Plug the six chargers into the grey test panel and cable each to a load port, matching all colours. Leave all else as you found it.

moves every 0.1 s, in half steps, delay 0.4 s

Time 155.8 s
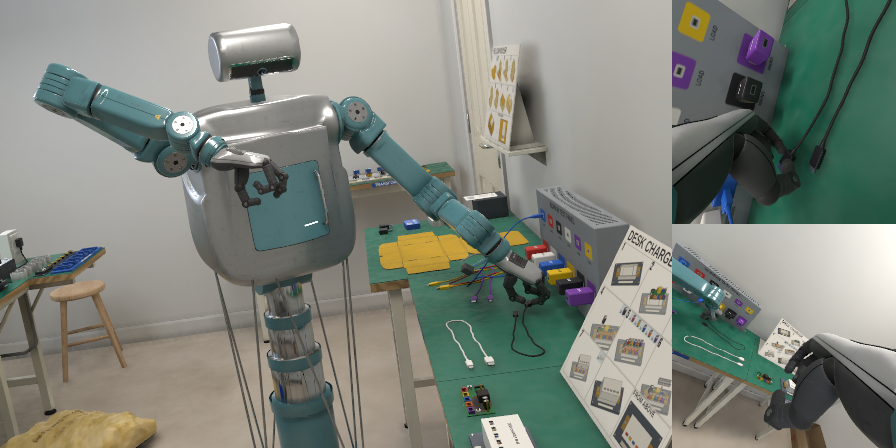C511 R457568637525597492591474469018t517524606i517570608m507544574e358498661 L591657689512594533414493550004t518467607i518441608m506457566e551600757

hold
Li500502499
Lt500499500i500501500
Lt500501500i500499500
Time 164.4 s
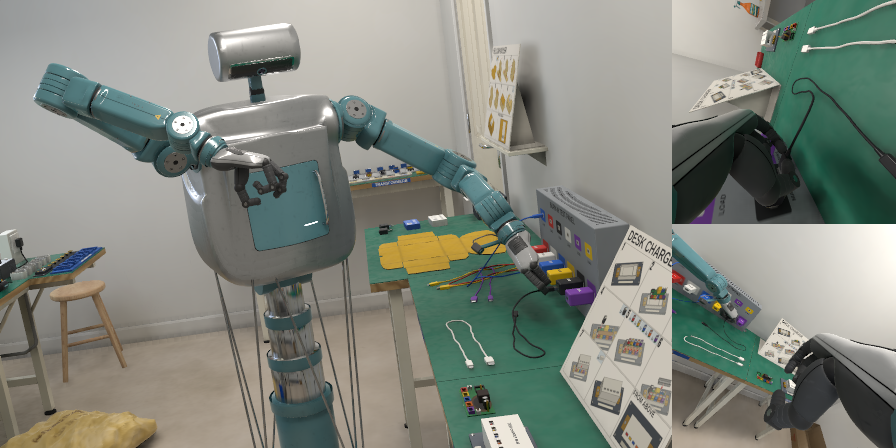C511 R457568637525597492591474469018t517524606i517570608m507544574e358498661 L597643666550587496506502600005t518467606i519441608m506454562e566584761

L510500502t501484491i502514491
Lt501483490i503516490
Lt501481489i499517489
hold
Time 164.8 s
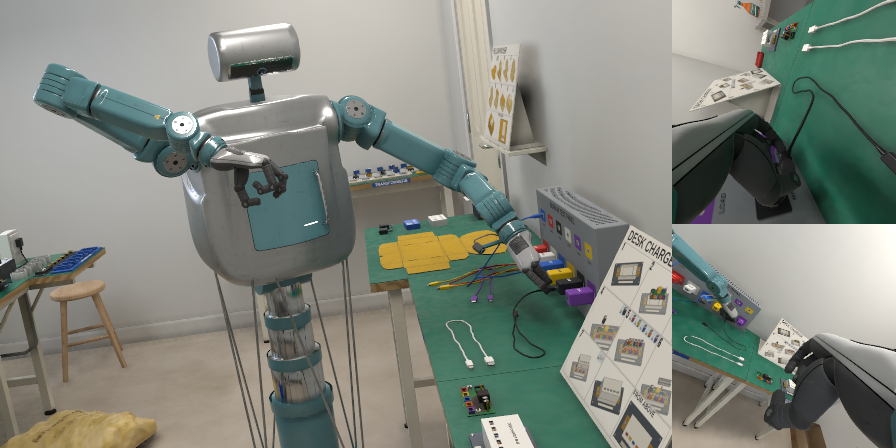C511 R457568637525596492591474469018t517524606i517570608m507544574e358498661 L597643666550587496506502600005t519467606i518441608m506454563e566584761

Lt502481489
hold
hold
hold
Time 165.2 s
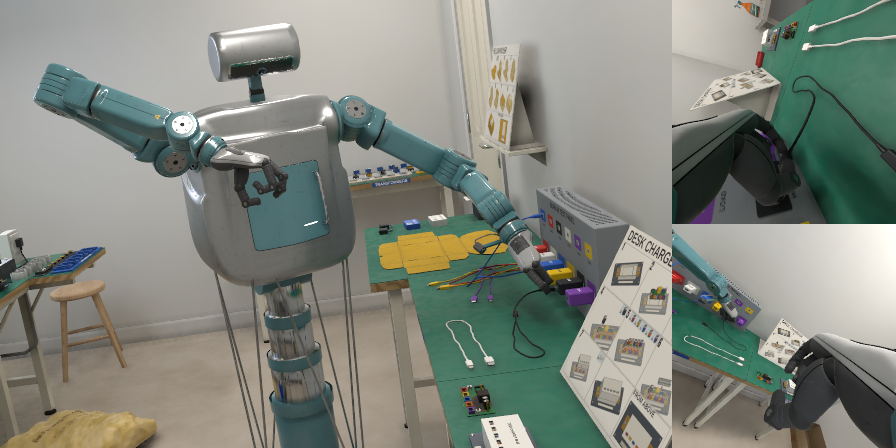C511 R457568637525596492591474469018t517524606i517570608m507544574e358498661 L598643666550587495506502600005t519467606i519441608m506454563e566583761

hold
hold
hold
L499500502
L494500501
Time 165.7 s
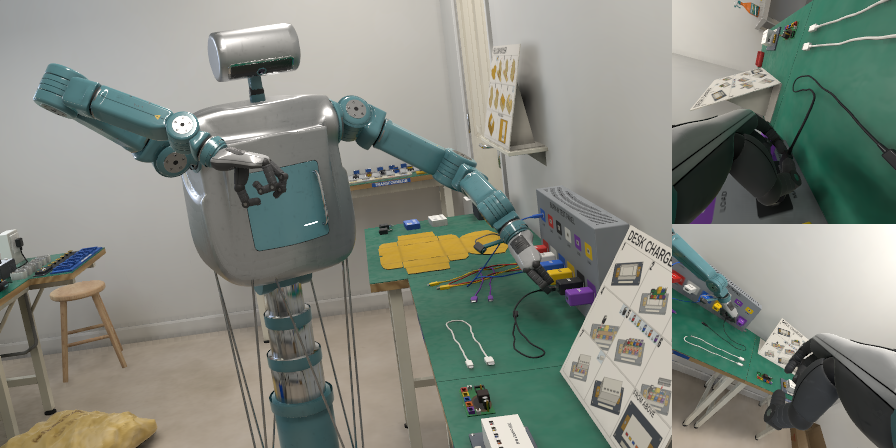C511 R457568637525597492591474469018t517524606i517570608m507544574e358498661 L598643666550586496506502600005t520467607i519441608m506454563e566583761

L487502501t501483490i503516490
L486502500t500487493i502513492m500500499
L490500500t500491495i502509495
Li501508495
Lt500492496
